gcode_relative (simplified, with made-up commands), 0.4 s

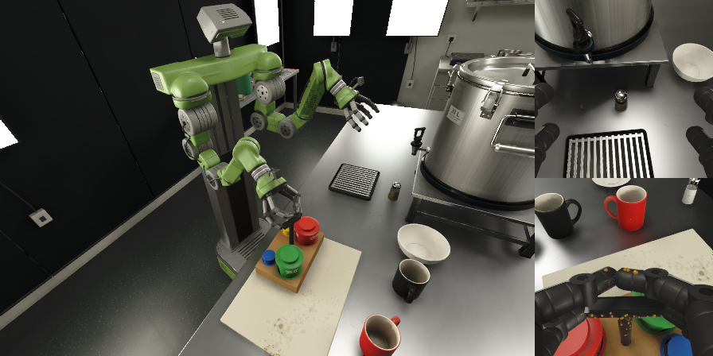R 576 -229 212, 82 -9 -57, -11 -99 0, 0, tips 18 -11 139, 18 1 136, -18 40 146, -18 -39 146. L 544 260 338, 78 11 -61, 14 -99 1, 110, tips 18 63 147, 18 -63 147, -18 -63 147, -18 63 147. Base. Camera 913 -609 751, -60 53 -60, 70 71 -8

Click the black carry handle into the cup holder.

T1 G91 G1 X-0.4 Y-0.1 Z0.2
T1 M100 (thumb) 0.0 11.3 -6.8
T1 M100 (index) 0.0 -15.5 -11.1
T1 M100 (middle) 0.0 -10.5 -10.8
T1 M100 (ring) 0.0 10.5 -10.8
T2 G91 G1 X-0.4 Y-0.1 Z0.2 A0.0 B0.0 C0.0 S110.4
